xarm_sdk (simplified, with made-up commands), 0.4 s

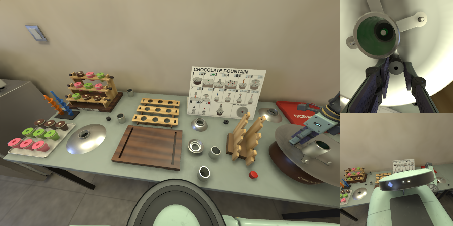R 563 -501 126, 0 0 -100, -47 88 0, 23. Base. Camera 236 10 550, 70 9 -71, 12 -99 0
arm.set_servo_cartesian([562.8, -501.1, 125.7, -180.0, -0.1, -151.9])
arm.set_gripper_position(165)
base.move(0.0, 0.0, 0.0)

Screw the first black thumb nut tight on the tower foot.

arm.set_servo_cartesian([562.9, -500.6, 126.1, -179.9, 0.1, -134.5])
arm.set_gripper_position(271)
base.move(-0.1, -0.2, 0.0)
